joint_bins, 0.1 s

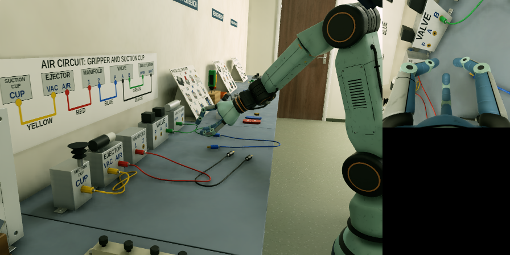R joints 37 -4 124 97 35 65, 506 -194 84, 82 1 -57, -57 -3 -82, 33, tips 0 -25 147, 21 12 147, -21 12 146. Torso joints 21. Base. Camera 234 851 371, 28 -92 -26, -96 -29 0

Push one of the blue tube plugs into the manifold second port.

142 131 125 109 147 128 59 128 128 128 128 128 128 128 128 128 128 128 128 128
